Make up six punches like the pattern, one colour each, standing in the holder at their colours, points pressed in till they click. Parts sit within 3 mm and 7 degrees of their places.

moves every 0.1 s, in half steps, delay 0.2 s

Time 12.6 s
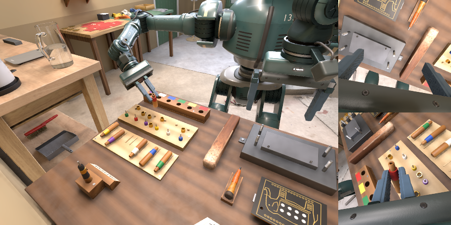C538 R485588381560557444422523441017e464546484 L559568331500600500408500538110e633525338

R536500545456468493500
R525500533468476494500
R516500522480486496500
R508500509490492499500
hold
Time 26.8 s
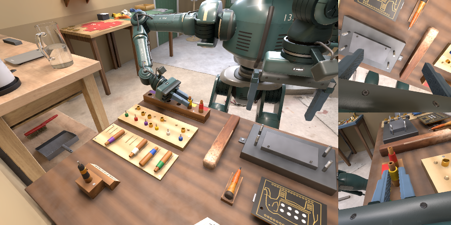C538 R517602392579530447444500417019e465547486 L559568331500600500408500538110e633525338

R497498501
R489492507
R474482509
R458472495508506500500
R444466470516512501500
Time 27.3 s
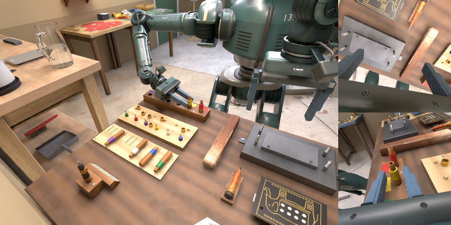C538 R516601393579530447444500417032e465547487 L559568331500600500408500538110e633525338

R439466435526518504500
R443472409536524507500
R448480398542530507500
R452486399546534508500
R461496410549538509500
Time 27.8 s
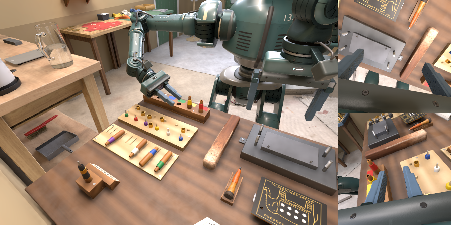C538 R502594381571543444434512426032e464547484 L559568331500600500408500538110e633525338

R470506421549540509500e483492413 Le500500500
R477514432549538509500e485484407
R483518440549538509500e495480402
R487522448551538510500e501478396
R490522451551538510500e510474396
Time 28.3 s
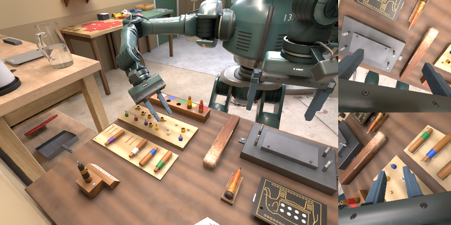C538 R493593358549571450414531460032e459546461 L559568331500600500408500538110e633525338

R492522453551538510500
R493522456549538509500
R495520456549538511500
R495522456551536512500
R495518455549536509500
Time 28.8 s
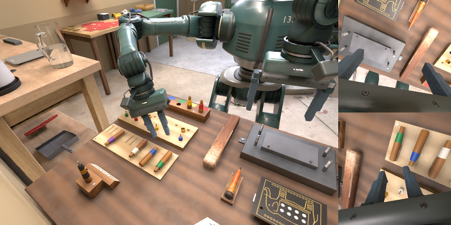C538 R490599345528593476405530507032e463540432 L559568331500600500408500538110e633526338

R497518457548536509500
R497516463543532509500
R498512468535526509500
R497508476525520506500
R498504485516514503500
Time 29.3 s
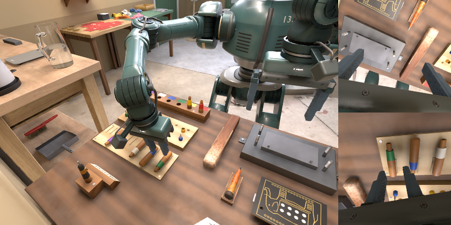C538 R489604334517598513412509546032e480540402 L559568331500600500408500538110e633526338

R498502493508506502500
hold
hold
hold
R500508500
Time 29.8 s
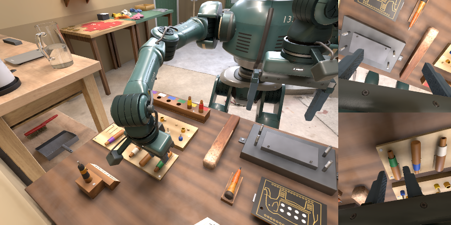C538 R489605330515596525417499556032e493544391 L559568331500600500408500538110e633526338

R500518500
R498530499
R499536497
R501532498
R500522500
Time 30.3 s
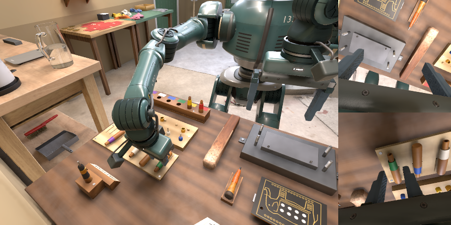C538 R489609330515596524417499555032e493546391 L559568331500600500408500538110e633526338

R500512500
hold
hold
R500498500500500500469
hold
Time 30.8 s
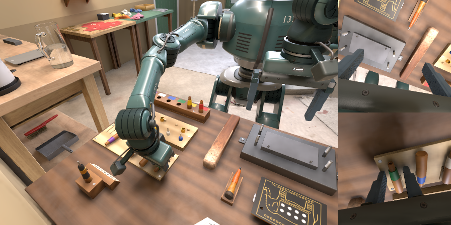C538 R489614330515596524417499555032e494549390 L559568331500600500408500538110e633526338

hold
hold
hold
hold
hold
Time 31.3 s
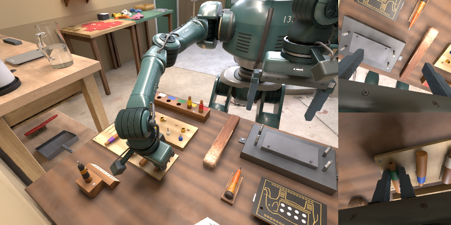C538 R489614330515596524417499555017e494549390 L559568331500600500408500538110e633526338

hold
R500486500
R499470502498500499500
R501458509490494499500
R504456520482486497500
R504454526477484495500
R506454533471478493500
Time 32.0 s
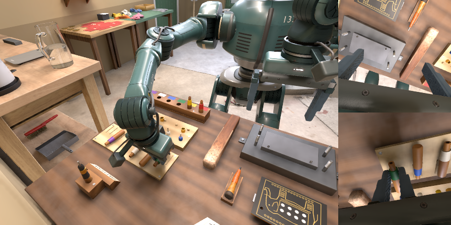C538 R489608331515597520415502553017e490545393 L559568331500600500408500538110e633526338

R512456542463472492500
R515456551455466490500
R517456558451462489500
R518460562449460488500
R519466565449460490500
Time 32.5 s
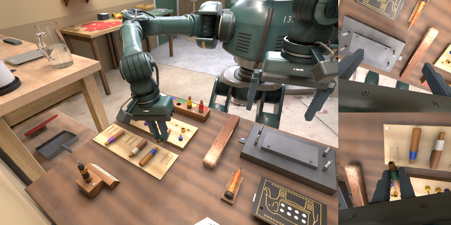C538 R491596342520597491406522526017e469536418 L559568331500600500408500538110e633526338

R520474569447460490500
R521482572447460490500
R520490576449460488500
R520496577449460490500
R519500579447460490500
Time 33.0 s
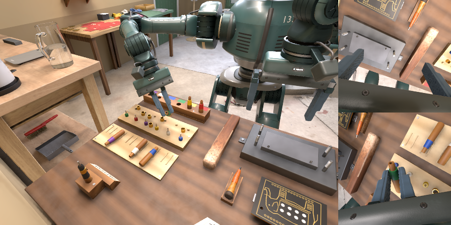C538 R497588360539581457408532478017e459543454 L559568331500600500408500538110e633526338

R520502582447460490500
R520504584449460490500
R519504586449460490500e538510585 Le500500500
R520504584449462490500
R520508582451464491500
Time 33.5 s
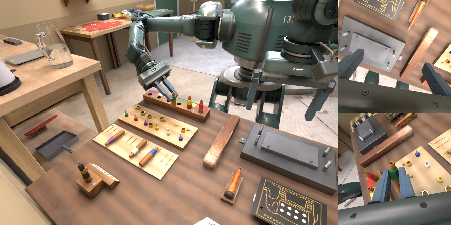C538 R502588382564552443426519435017e465548486 L559568331500600500408500538110e633526338

R518516569462472494500
R514524542480484498500
R510524520494494500500
hold
R502504501
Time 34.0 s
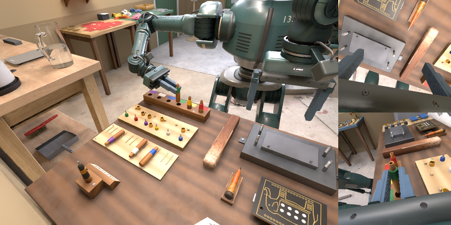C538 R506592399579529446444499417017e472550499 L559568331500600500408500538110e633526338

R500502500
hold
R500502500
R500506500
R500510500500498500500
R500510500
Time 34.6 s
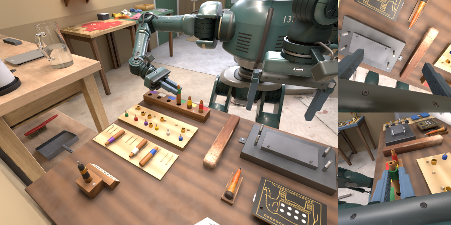C538 R506593399579529446444499417017e472550499 L559568331500600500408500538110e633526338

R500510500
R500512500
R500512500
R500510500
R500510500
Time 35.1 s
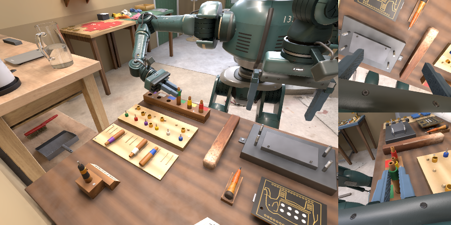C538 R506596399579529447445499417017e471550497 L559568331500600500408500538110e633526338

R500510500
R500510500
R500510500
R500512500
R500512500
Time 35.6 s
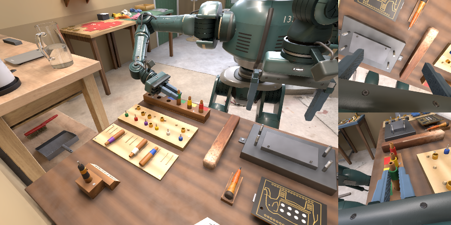C538 R506598399579529447445499417017e470550496 L559568331500600500408500538110e633526338

R498510499
R498510499
R500510500
hold
hold
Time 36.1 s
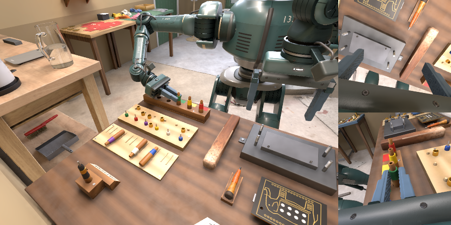C538 R506601399580529447445499417017e469550495 L559568331500600500408500538110e633526338

R500502500502500501513
hold
hold
hold
R499498502
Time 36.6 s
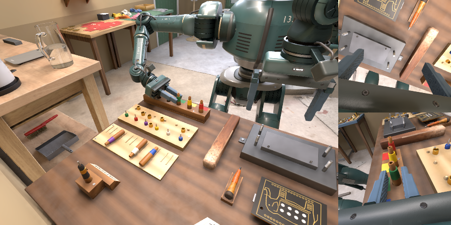C538 R506602399579530447445500417030e469550494 L559568331500600500408500538110e633526338

R491492508
R479486512499500502500
R467478506498492512500
R458472495495482523500
R457476476492474537500
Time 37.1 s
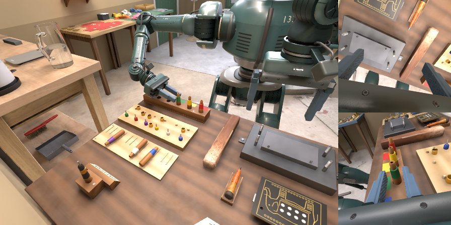C538 R504600401579530447445499417030e470550496 L559568331500600500408500538110e633526338

R465482458491468548500
R468486448492464552500
R469488446492464552500
R469492444491464554500
R470496442490464553500
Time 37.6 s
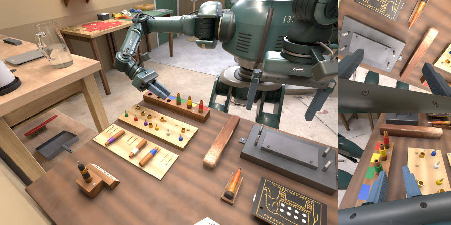C538 R494595393576554464471478407030e465549486 L559568331500600500408500538110e633526338

R473500439490462553500
R476504436491464554500e487474414
R479508433491464554500e492472413
R480514429490464553500e497474415
R485522426490464551500e503476417
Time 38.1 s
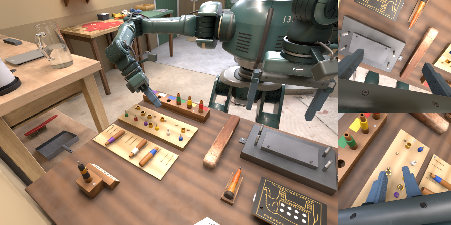C538 R487594378551584480518467407030e459545464 L559568331500600500408500538110e633526338

R489524423490464551500
R493526422491464554500
R494528418491464554500
R495526423491466549500
R494524431491470543500
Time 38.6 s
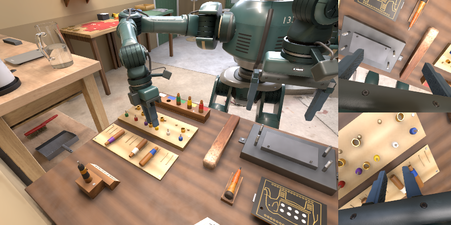C538 R483600358512598482561479424030e461538441 L559568331500600500408500538110e633526338

R495516448492478533500
R498510468495486522500
R498506487
R499502496499498502500
hold
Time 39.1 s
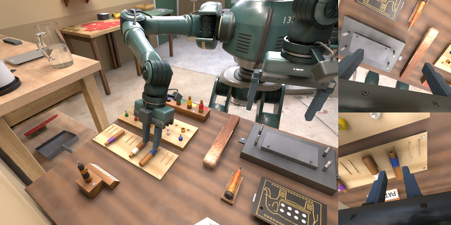C538 R482605342483595475582499442030e466537425 L559568331500600500408500538110e633526338

hold
hold
hold
R499502502
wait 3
R500502500
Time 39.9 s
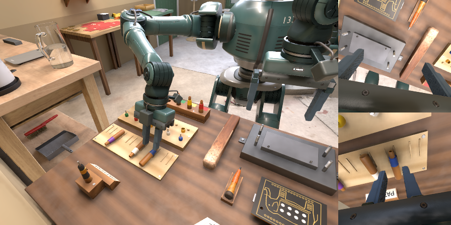C538 R482605341483595475582500443030e466537424 L559568331500600500408500538110e633526338

R502506501
R502510501
R503512499
R501510498
R500510500
R500510500
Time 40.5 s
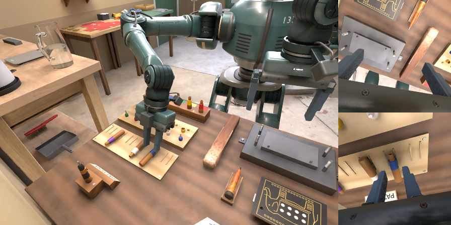C538 R482607341483595475582500443030e466538424 L559568331500600500408500538110e633526338

R500512500
R500512500
R500512500
R500510500
R500510500
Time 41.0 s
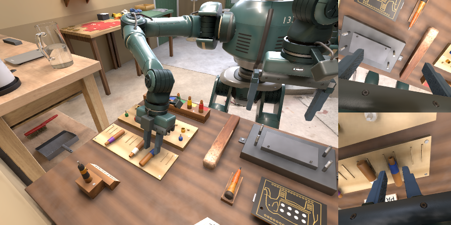C538 R482610341483595475582500443030e466539424 L559568331500600500408500538110e633526338

R500512500
R500512500
R500510500
hold
hold
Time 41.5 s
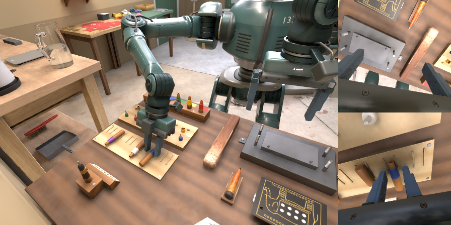C538 R482613341483595475582500443030e466540423 L559568331500600500408500538110e633526338

hold
R500500500499502502471
hold
R500500500500500500500
hold
hold
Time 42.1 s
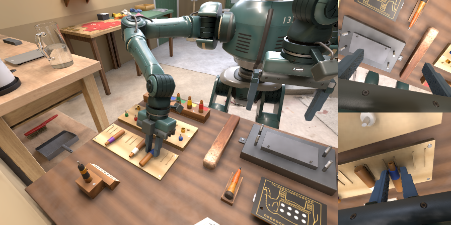C538 R482614341482595475582500442018e466540423 L559568331500600500408500538110e633526338

hold
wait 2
R500484500
R501468503501502498500
R505448518502510486500e493476521
R509436537505520470500
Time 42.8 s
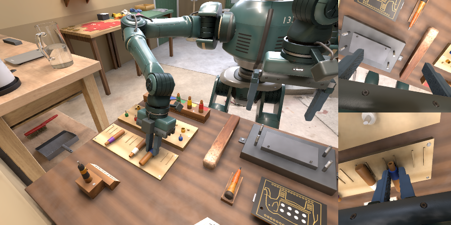C538 R482611341482595475582500443017e466540423 L559568331500600500408500538110e633526338

R513436550507530456500 L500500500
R517448560509536451500
R518454562510538447500
R518456564510538447500
R517464566510538447500
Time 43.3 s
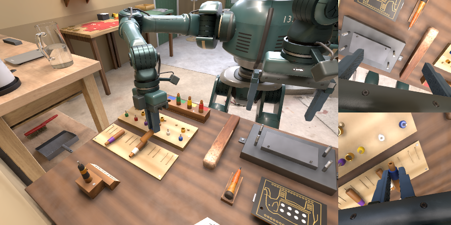C538 R485596353509598481562480424017e462537434 L559568331500600500408500538110e633526338

R518472569510538447500
R518480571511538445500
R516484570510538447500
R514492569510538447500
R513496571510538447500
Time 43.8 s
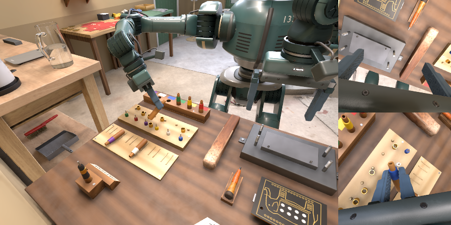C538 R490588371549585480518468407017e459541455 L559568331500600500408500538110e633526338

R513500573510538447500
R511500573510538447500
R509500572509538446500
R509500572508536448500e547518597
R509508570509534452500e551518591
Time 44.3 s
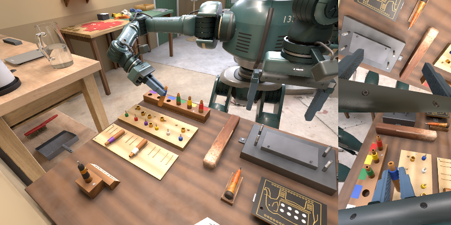C538 R493587390574557464470481407017e463548481 L559568331500600500408500538110e633526338

R510514562507530458500
R511522545504518474500
R511526526
R505518510
R501508503502500501500
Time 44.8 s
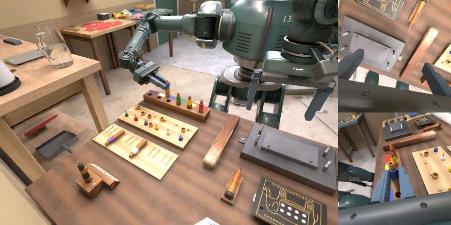C538 R496591405579532447444501417017e475551502 L559568331500600500408500538110e633526338

hold
hold
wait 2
R500502500
R498506499500498500500
R497510501
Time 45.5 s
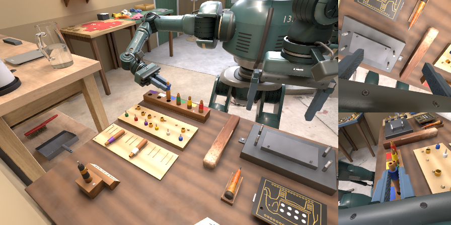C538 R496592406578533448444501417017e475551503 L559568331500600500408500538110e633526338

R497512501501500498500
R500512500
R500510500
R500510500
R500510500
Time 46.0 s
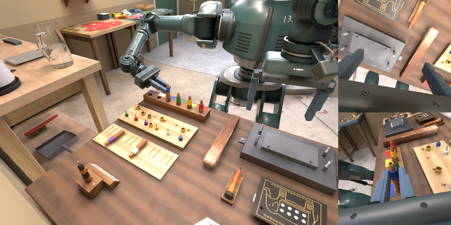C538 R496595406579532448444502417017e474551502 L559568331500600500408500538110e633526338

R500512500
R500512500
R500512500
R500510500
R500510500
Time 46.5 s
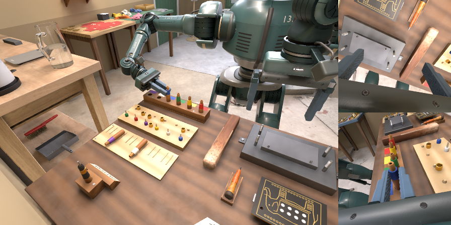C538 R496598406579532448444502417017e474551501 L559568331500600500408500538110e633526338

R500510500
R500512500
R500512500
R500508500
hold
